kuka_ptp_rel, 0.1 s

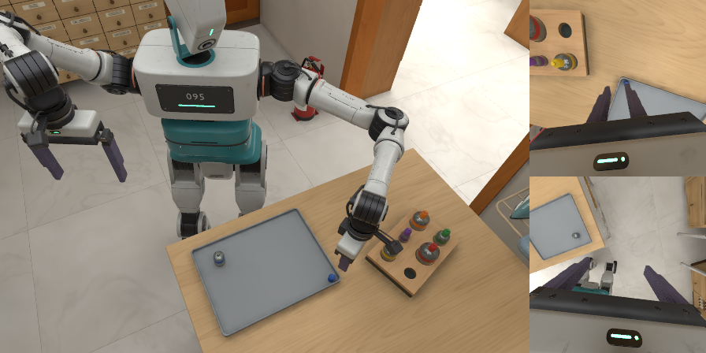R joints 145 28 -118 79 135 -102 44, 439 -179 1230, 0 0 -100, 0 -100 0, 128. L joints 82 64 -75 87 -94 98 -103, 483 420 951, -1 1 -100, 82 -58 -1, 34. Torso joints 362. Base. Camera 918 208 1871, -61 -2 -80, -4 100 1

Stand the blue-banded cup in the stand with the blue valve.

L: PTP_REL {A1 -0.23, A2 -0.98, A3 -0.12, A4 -0.22, A5 -0.24, A6 -0.28, A7 0.73}
